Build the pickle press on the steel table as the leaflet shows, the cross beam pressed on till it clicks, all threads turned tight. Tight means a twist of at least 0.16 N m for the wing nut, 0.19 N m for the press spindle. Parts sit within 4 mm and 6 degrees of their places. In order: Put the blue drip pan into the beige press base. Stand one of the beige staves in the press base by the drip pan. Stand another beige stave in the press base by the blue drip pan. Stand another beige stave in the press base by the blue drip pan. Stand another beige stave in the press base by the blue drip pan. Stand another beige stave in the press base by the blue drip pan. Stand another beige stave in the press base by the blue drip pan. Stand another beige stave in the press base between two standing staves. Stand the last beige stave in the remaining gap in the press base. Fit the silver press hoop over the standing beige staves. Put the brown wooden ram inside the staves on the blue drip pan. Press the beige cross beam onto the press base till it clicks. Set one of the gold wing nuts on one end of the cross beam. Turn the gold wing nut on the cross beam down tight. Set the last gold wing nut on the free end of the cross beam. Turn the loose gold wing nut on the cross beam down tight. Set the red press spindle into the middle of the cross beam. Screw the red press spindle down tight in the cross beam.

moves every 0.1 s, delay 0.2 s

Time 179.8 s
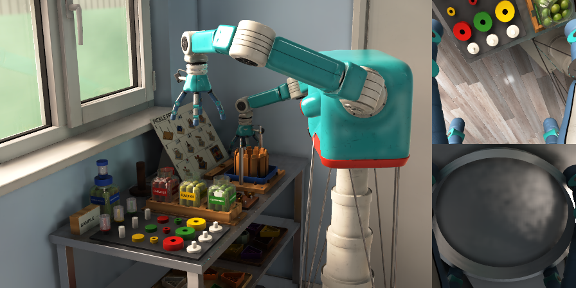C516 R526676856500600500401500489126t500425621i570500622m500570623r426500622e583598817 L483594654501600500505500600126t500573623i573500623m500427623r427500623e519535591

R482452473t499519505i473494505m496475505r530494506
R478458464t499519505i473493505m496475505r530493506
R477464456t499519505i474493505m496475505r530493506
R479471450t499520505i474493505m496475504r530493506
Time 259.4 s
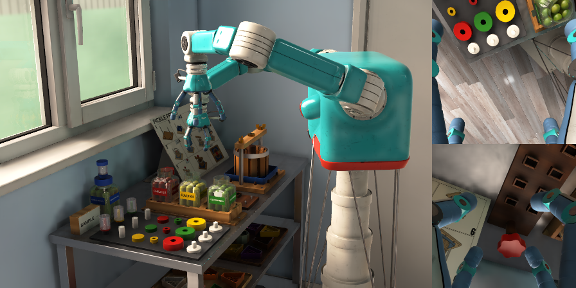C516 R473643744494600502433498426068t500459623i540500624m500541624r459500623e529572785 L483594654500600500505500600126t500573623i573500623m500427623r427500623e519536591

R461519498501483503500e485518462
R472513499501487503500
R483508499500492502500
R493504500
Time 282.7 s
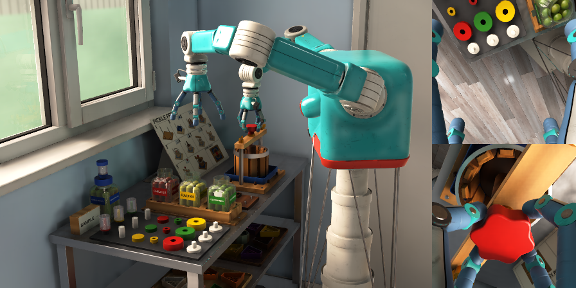C516 R529632771500600500430500571044t500471622i531500622m500528622r469500623e578553818 L483594654501600500505500600126t500573623i573500623m500427623r427500623e519535591

R502498499500528500500
R501498499500511500500
hold
Rt500523489i464499480r536499480
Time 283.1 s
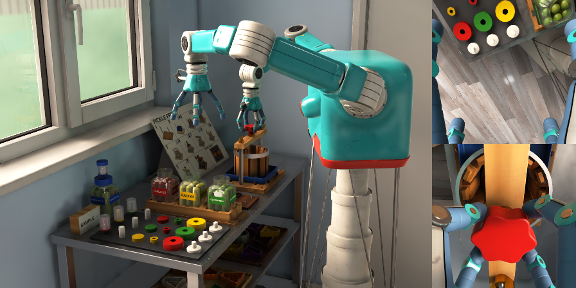C516 R529632771500600500462500593044t500471622i531500622m500529622r469500622e578553818 L483594654501600500505500600126t500573623i573500623m500427623r427500623e519535591

R501498499500503500500i464499480r536499480
R501498499500507500500i464499480r536499480
R501498499500510500500i464499480r536499480
Ri465499480r536499480
R501498500500505500500i465499481r536499480
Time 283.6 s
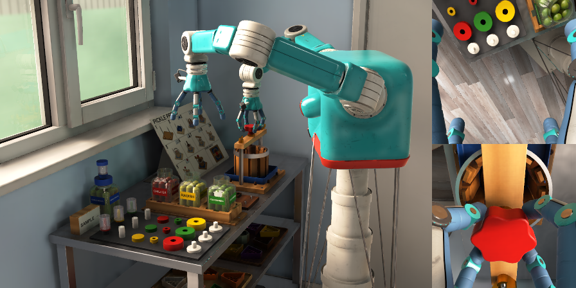C516 R529632771500600500467500594044t500471622i530500622m500529622r469500622e578553818 L483594654501600500505500600126t500573623i573500623m500427623r427500623e519535591

Ri465499481r536499480
Ri465499481r536499480
R501498500500502500500t500518492i472499487m500473488r528499487
R501498500500497500500t500506498i490500497m500490497r510500497
R501498500500493500500t500499500i501500500m500501500r499500500
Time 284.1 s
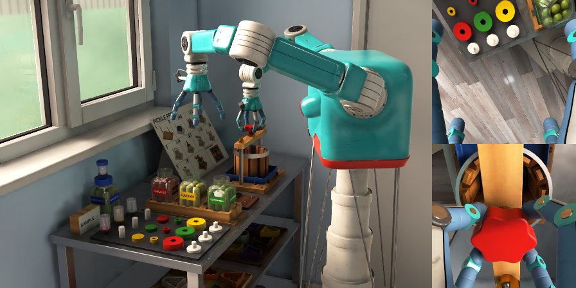C516 R529632771500600500468500595045t500471622i530500622m500529622r469500622e578553818 L483594654501600500505500600126t500573623i573500623m500427623r427500623e519535591

R501496500500495500500t500498500i502500500m500502500r498500500
R501493500t500499500i499500500m500500499r501500500
R501486499t500499500i500500499m500501500r499500500
R500479498t500493500i505500500m500507500r494500500
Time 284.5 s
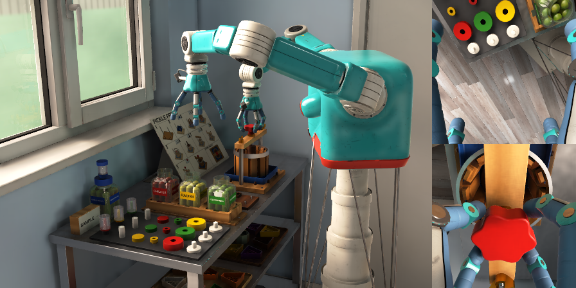C516 R529632771500600500461500592049t500468622i533500622m500532622r467500623e579553818 L483594654501600500505500600126t500573623i573500623m500427623r427500623e519535591

R498476494t500484501i517500500m500519501r483500500
R496476489t500477501i524500501m500525501r476500500
R492477481t500478500i523500500m500523500r477500500
R488477474t500485500r486500500
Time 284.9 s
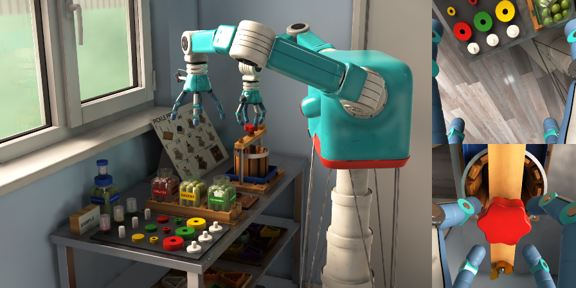C516 R528623769500600500461500592072t500457623i543500623m500543623r457500623e579550818 L483594654501600500505500600126t500573623i573500623m500427623r427500623e519535591

R487478471i507500500
R487478469e469494487
R487479470i501500500m500501500
R488480472
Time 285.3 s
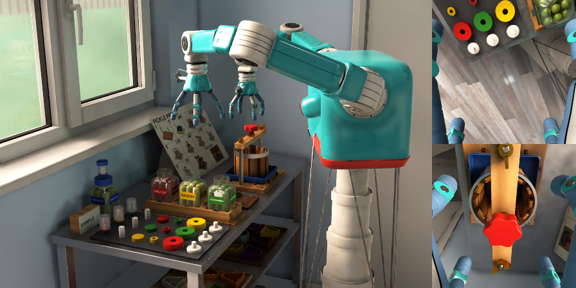C516 R523614758500600500461500592109t500438623i561500623m500561623r439500623e566549813 L483594654501600500505500600126t500573623i573500623m500427623r427500623e519535591

R491485478
R494489486
R498494494
R501497498
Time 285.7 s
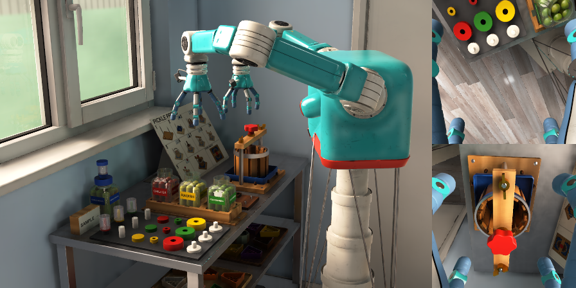C516 R518607747500600500461500592110t500438623i562500623m500562623r439500623e557547808 L483594654501600500505500600126t500573623i573500623m500427623r427500623e519535591

hold
R501499500
hold
hold
